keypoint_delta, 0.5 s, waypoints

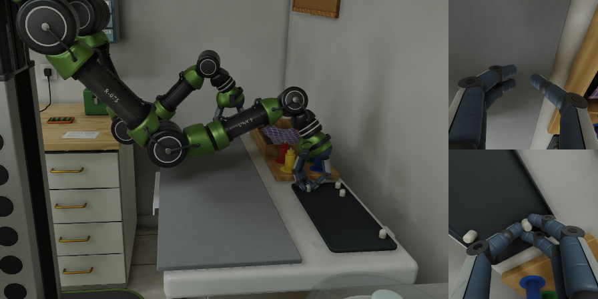R 247 490 1095, 0 100 0, -92 0 40, 0, tips 0 -8 144, 12 15 147, -12 2 144. L 26 433 1380, 0 100 0, 99 0 13, 19, tips 0 18 145, 12 -17 146, -12 -17 146. Base. Camera 513, 1 34 94, 100 -2 0

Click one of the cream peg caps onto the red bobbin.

R500500500t500510495i500484494m500496498 L500500500504499501496499500t500500500i500500500m500500500 B500501500
